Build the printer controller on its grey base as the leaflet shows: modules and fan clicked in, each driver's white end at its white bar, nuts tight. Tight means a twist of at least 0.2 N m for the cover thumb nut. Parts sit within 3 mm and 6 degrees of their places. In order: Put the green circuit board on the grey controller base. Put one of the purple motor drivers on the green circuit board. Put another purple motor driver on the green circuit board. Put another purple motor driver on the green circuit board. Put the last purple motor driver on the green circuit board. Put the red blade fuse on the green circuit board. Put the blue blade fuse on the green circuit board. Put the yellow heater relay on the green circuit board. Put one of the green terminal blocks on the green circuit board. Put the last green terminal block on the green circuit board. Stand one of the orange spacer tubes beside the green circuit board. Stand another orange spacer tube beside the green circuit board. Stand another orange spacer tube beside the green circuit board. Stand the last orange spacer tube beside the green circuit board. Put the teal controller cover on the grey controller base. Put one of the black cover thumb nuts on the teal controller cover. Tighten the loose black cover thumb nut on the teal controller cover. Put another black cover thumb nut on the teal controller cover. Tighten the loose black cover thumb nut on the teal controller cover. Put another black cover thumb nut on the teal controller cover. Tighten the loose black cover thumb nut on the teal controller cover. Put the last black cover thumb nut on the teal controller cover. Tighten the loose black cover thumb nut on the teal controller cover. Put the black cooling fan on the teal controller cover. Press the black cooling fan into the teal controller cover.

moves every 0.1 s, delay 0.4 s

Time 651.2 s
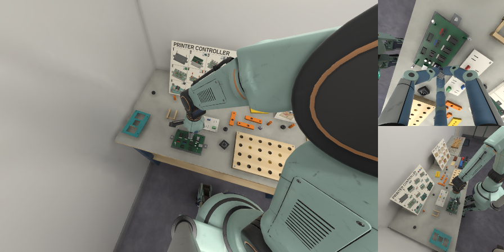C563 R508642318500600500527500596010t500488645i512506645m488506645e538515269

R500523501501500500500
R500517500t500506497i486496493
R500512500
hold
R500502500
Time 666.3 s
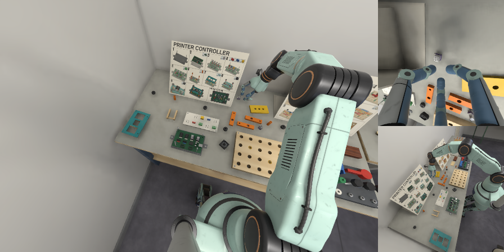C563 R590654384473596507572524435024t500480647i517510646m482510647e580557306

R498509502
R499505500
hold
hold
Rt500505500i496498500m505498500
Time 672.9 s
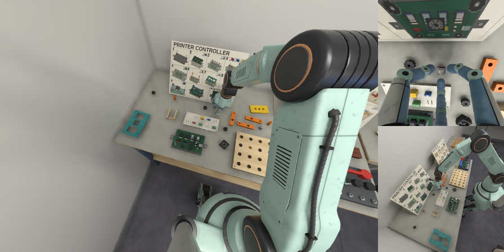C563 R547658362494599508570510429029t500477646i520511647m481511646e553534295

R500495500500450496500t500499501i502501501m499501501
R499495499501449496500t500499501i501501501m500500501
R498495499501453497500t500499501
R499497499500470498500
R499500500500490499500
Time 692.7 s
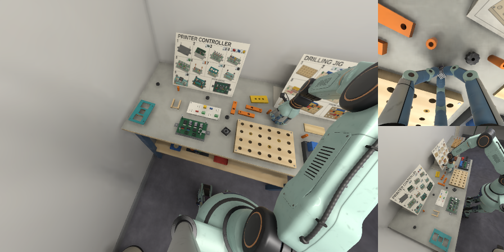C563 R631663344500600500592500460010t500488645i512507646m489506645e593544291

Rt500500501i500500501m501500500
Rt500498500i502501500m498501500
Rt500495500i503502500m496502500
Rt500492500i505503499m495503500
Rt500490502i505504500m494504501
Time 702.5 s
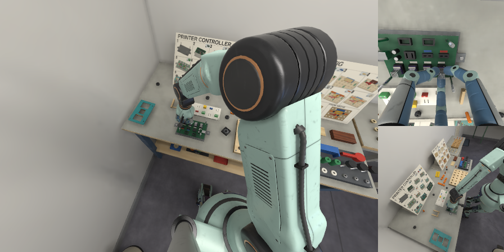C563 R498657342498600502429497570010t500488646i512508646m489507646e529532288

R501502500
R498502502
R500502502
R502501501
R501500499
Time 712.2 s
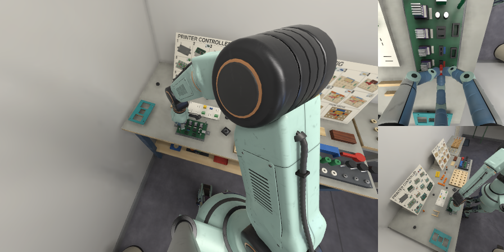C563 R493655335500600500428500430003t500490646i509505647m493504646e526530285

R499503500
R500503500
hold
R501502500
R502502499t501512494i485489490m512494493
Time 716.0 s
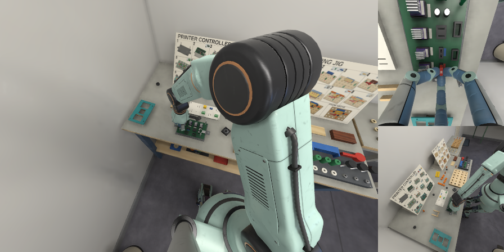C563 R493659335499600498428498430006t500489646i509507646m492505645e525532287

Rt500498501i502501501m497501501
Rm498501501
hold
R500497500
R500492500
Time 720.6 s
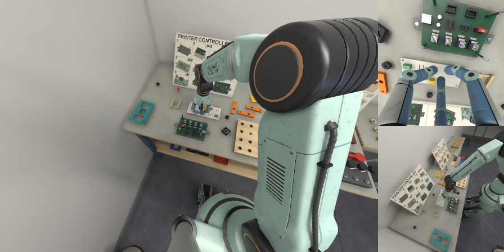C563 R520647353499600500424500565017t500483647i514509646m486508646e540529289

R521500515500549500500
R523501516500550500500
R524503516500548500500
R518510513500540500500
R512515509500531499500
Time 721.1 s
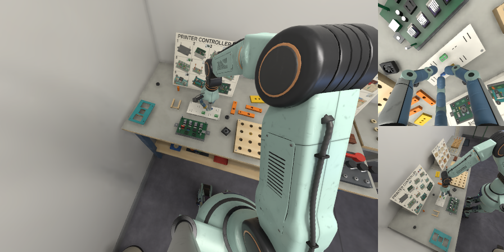C563 R530647360500600500505500600017t500483647i514509646m486508646e544532292

R505511504500517499500
hold
hold
R500509499501500500500
R500518499501501500500
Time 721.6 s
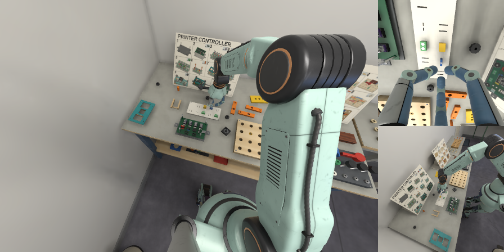C563 R540652367500600499570500571017t500483647i514509646m486508646e548537297

R500519500500501500500
R500516500
R500513500
R500509500
R500505500
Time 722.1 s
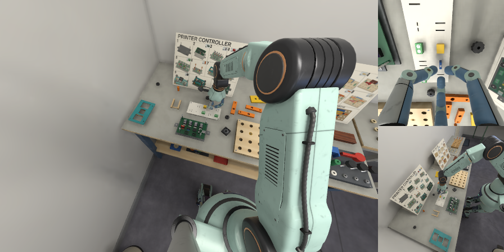C563 R540657367500600500572499569017t500483647i514509646m486508646e548539299

hold
hold
Rt500505500i497497500m504498500
hold
Rt500505500i496498500m504498500
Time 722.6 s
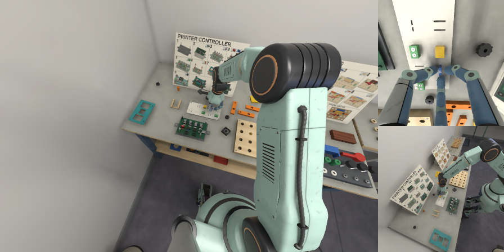C563 R540662367500600500573500569017t500483647i514509646m486508646e548542302

Rt500505500i496498500m504497500
Rt500505500i496498500m504497500
Rt500500499i500499500m504497500
Rt500499500m502499500
Rt500505498i494496497m505497497
Rt500511495i488494493m509495494
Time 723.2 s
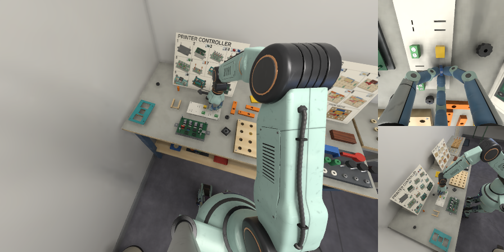C563 R540662367500600500573500569007t500489647i511506647m491506647e548542302

Rt500514493i485492491m512493491
Rt500512494m512493492
Rt500508496i491494495m507496496
Ri490493494
Ri491493495
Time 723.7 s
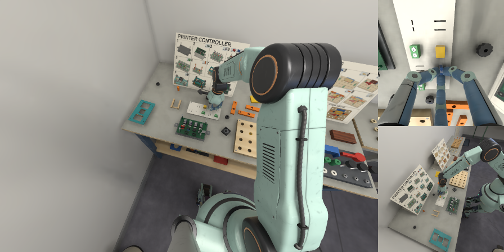C563 R540662367500600500572500569003t500491647i509506646m493504646e548542302

hold
R500497500
R500491500
R499481499
R497471497
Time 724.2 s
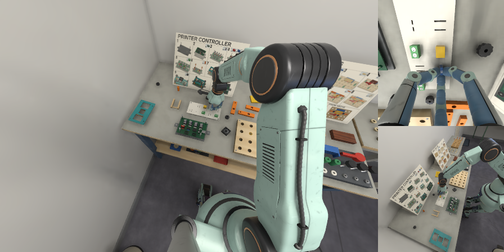C563 R540662367500600500572500569003t500491646i509506646m493504646e548542302

R489469489
R475474475
R465483465
R460492461i490492494m508495495
R459498459499499500500t500510495i489491493m509494494
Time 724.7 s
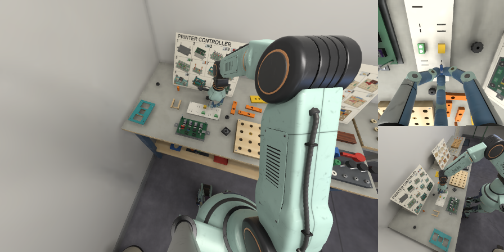C563 R539652365500600501573499569003t500491646i509506646m493504646e548538298

R458500458t500508496i490492494m508495495
R461503460
R462509462t500510496i489492493m509494495
R472516473t500509496i490492494m507495496
R486521487t500510495i489491493m509494495
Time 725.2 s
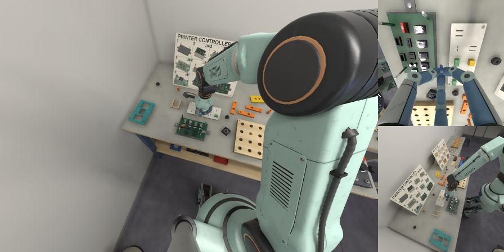C563 R519646346501600501572499569002t500491646i509505646m494504646e541526286

R497519496t500509495i490492494m508495495
R500510500t500508495i491492494m507496495
hold
Rm507496496
hold
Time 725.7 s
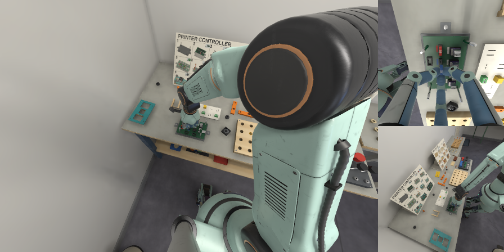C563 R505654332501600500572499570002t500491647i509505646m493504646e532525282

R501501499501500502500t501511494i488491492m509494494
R502502498504501505500m510493494
R502503497505502506500
R501503498
R500503500
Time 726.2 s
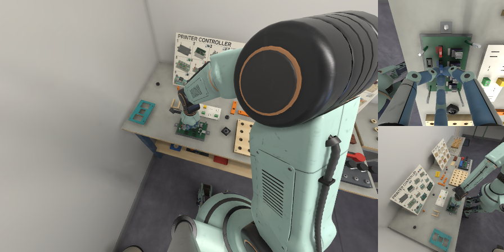C563 R504655332500600500572500569003t500491646i509505646m493504646e532526283

R500503500
R500503500
hold
R500502500
R499502500
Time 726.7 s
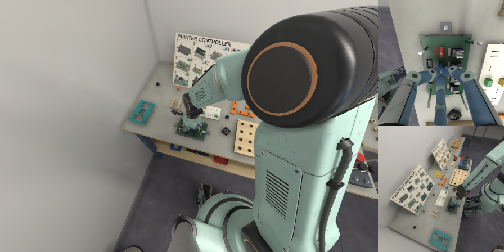C563 R505657331494600505573501568002t500491646i509505646m494503646e534525282

R498502500t501512494i487489491m510494493
R498502501t501513493i485488490m512493492
R498502501t501515492i484487488m514492490
R499502500t501515491i483487487
R500503500t501515491
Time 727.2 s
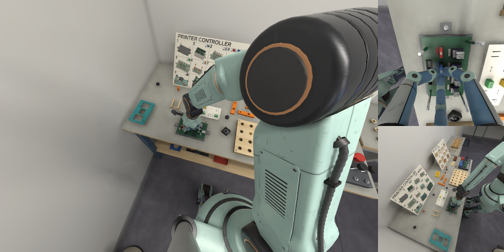C563 R505657331494600505573501568002t500491646i509505646m494503646e533525283

R500504500t501515492
R500505500
R500506500
R500506500
hold
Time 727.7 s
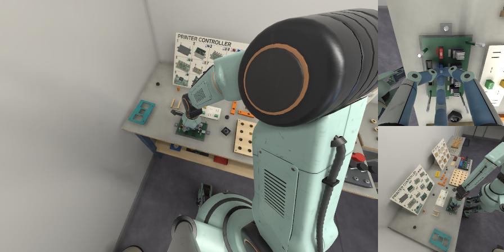C563 R504658331494600505573501568000t500492646i509505646m495503645e533525283

hold
R499507500t501516491i483485487m515491490
R499509500t501517490i482485486m516490489
R500510501t501517490
R500510500t501517490
R500510500i480489487m518490487
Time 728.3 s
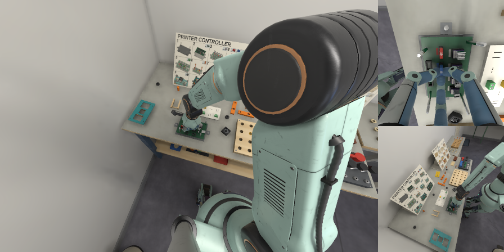C563 R504658331494600505573501568000t500492646i508505645m495503645e533526284

hold
R500506500
R500503500
R500503500
R500503500
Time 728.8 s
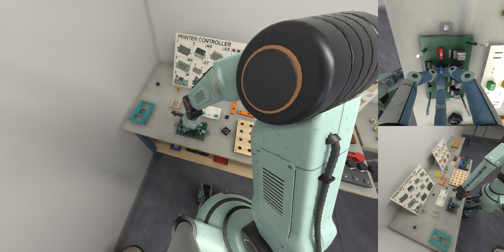C563 R504659332493600506573501568000t500492646i508505645m495503645e533526284

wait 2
R500502500t500509496i489494494m509495494
R500501500t500501500i499500500m501500500
Rt500498500i502501500m498501500
Rt500496500i503502500m497502500
Rt500494500i505502500m493504500
Rt500493500i507503501m493504501
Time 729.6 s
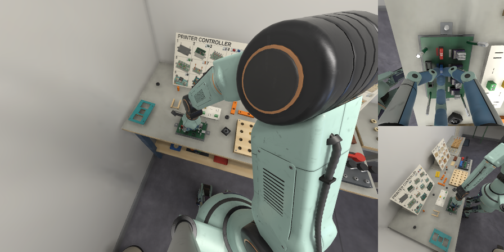C563 R504659331494600505573501568000t500492646i508505645m495503645e533526284

Rt500496500i509504501
Ri509504502
Ri509505502m496502501
Ri508505503m496502502
Rt500499501i508505503
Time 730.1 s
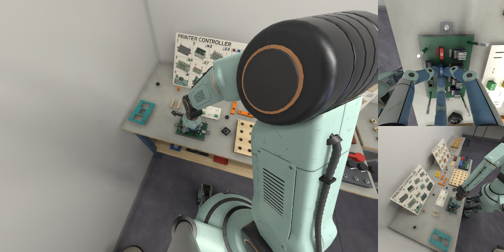C563 R504659331494600505573501568011t500485647i510507645m489507645e533526284

Ri504503503
R500499501t500502499i500501500m501499499
R500494501t500505497i494498498m506496497
R500489501t500506497i493497497
R500488500t500497501i500500501m497501501
R499491500500504500500t500500503i500500503m499500503
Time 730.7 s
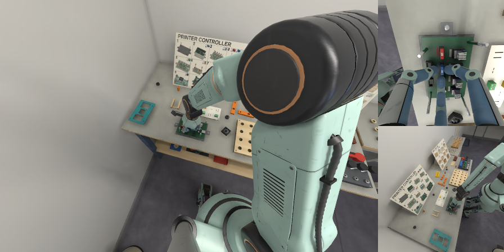C563 R504659331494600505573501568016t500484647i515508646m487508646e533526284

R498497501500511500500t500500502i500500503
R498500502500515500500t500504501i497499501m502499501
R498501502500516500500t500505500i495497500m504498500
R498501502500516500500t500505500i495497500m505498500
R498501502500516500500t500505500i495497500m504498500
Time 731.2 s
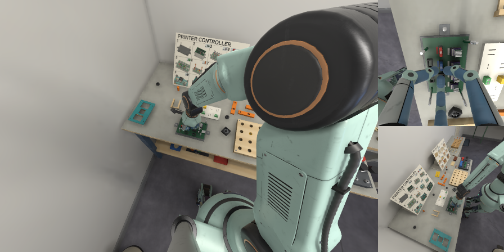C563 R504654331494600506576501565012t500486647i513507646m489506646e534523281

R498500502498516499500t500505500i495497500m505497500
R497500503494517497500t500507497i491495495m509495495
R498502502493513496500t500506497i493496496m506496496
R499505501m506496496
R500507500m506496497
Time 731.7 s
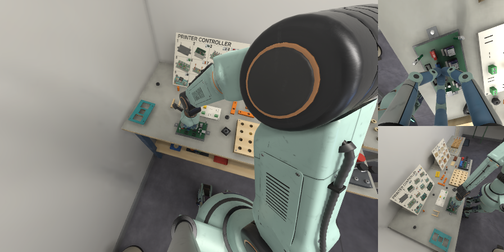C563 R503654332496600507592501539001t500492647i508504648m493504647e533524281

R501508500500500500500t500509496i488493493m511493494
R501509500t500518489i477486483m522487484
Rt500526483i468481472m531482473
R500507500t500526482i468481471m531481472
R501504500t500525483m530481473
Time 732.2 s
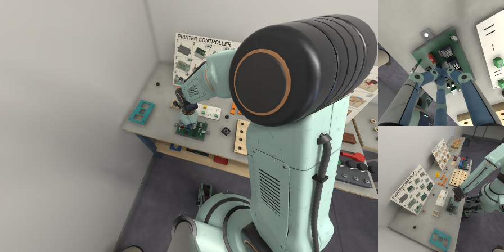C563 R502655333501600500597499525000t500494647i506504647m494504647e530527284

R501501500i469481472
R501497500
R500495500
hold
hold
hold
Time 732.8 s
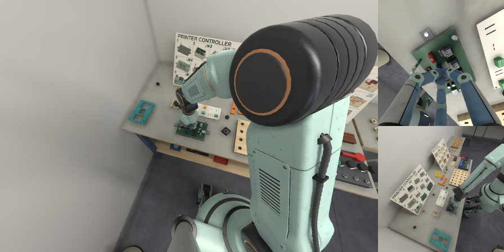C563 R503655333501600500597499525000t500495646i505504647m495504646e531527284

R504488505t500522485i472483476m527483477
R509478512t500507493i488492488m512492489
R519482528t500489499i507503497m493503498
R528493542t500484501i514507500m486507501
R535499551500501500500t500486502m487508502
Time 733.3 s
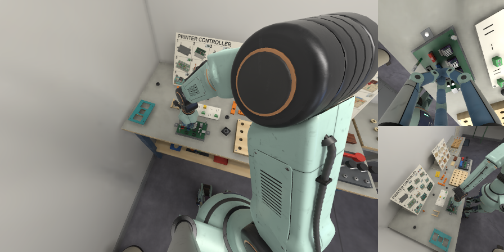C563 R503654333501600500597499525000t500495646i505504647m495504646e531526283

R536500552500501500500
R534501549t500497500
R530503543i501501500
R522509531501501500500
R512515517
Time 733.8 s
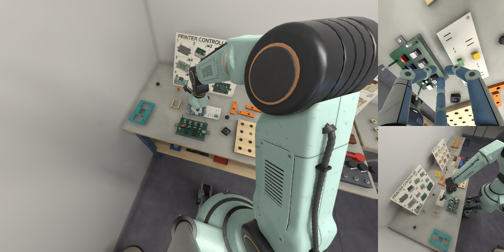C563 R517647353500600500597500524023t500480647i517509646m483510646e537528288

R504512507
hold
hold
hold
R500509500
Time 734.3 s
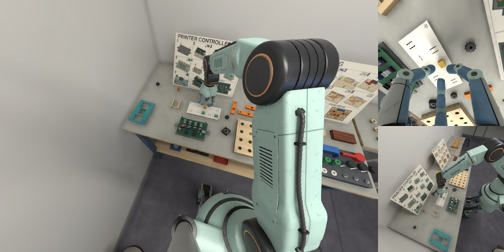C563 R529652369500600499597500523028t500478646i519511646m481511647e543540299

R500518500
R501519500
R501516499
R500512499
R500509500
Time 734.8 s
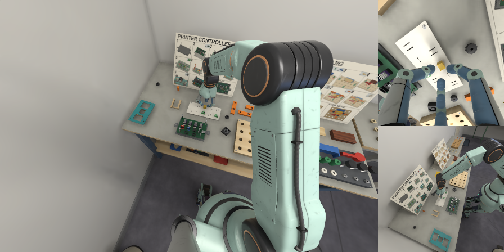C563 R529655370500600500597500523028t500478646i519511646m481511647e542541300

hold
hold
Rt500505500i496498500m504497500
hold
Rt500505500i496498500m505497500
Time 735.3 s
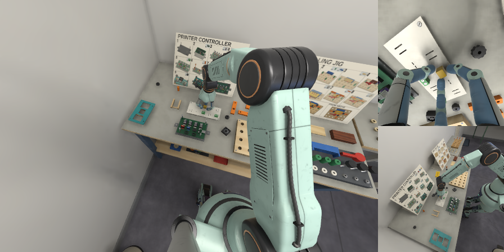C563 R529662369500600500597500523028t500478646i519511646m481511647e542545303

Rt500500499i496498500m505497500
Rt500499500i496498500m501500500
Ri496498500
Rt500504499i497498498m505497497
Rt500508497i492496495m511494495
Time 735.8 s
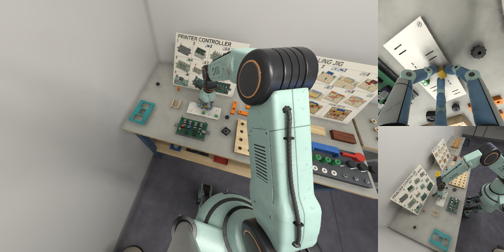C563 R529661369500600500597500523020t500482647i515509646m484509647e542545303

Rt500509496i491495494m512493494
hold
Ri492496496
hold
hold
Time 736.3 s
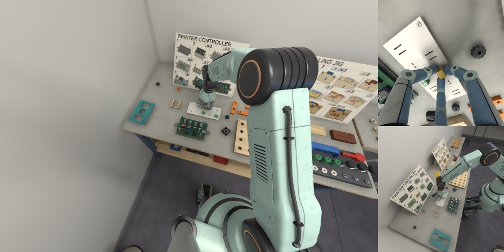C563 R529661369500600500597500523017t500482647i513507646m486508647e542545303

R500494500
R500487500
R499477498500498500500
R498472495500493500500
R495474489500480500500
R493481483500467500500
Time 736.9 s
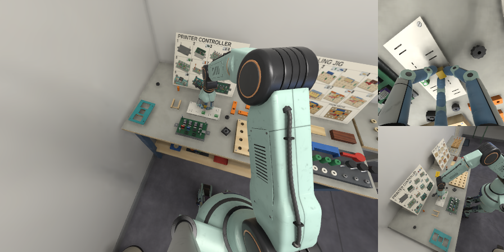C563 R529661369500600500597500523016t500482646i512507646m486508647e542545302

R491488481500461500500
R492493481500459500500t500509496i491494495m512492493
R492496482499459500500t500511495i490493494m514492492
R493498483499460500500i489493494m514491492
R493499484500460500500
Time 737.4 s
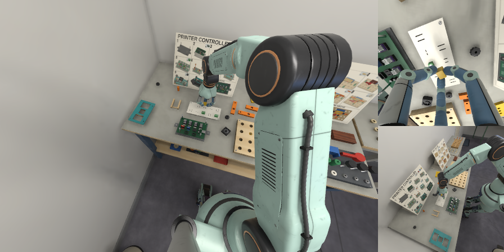C563 R527648365500600501587500549016t500482646i512507646m486508647e542536296

R493499484500460500500
R493499485500460500500
R494500485499461500500
R494500485499460500500
R493500485500459500500
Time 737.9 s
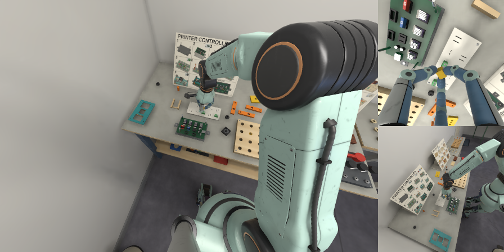C563 R523646355500600500528500596016t500482646i512507646m487508646e541530290

R493500484500460500500
R493500484500460500500
R493500484500460500500
R493500483500460500500
R492501482500459500500
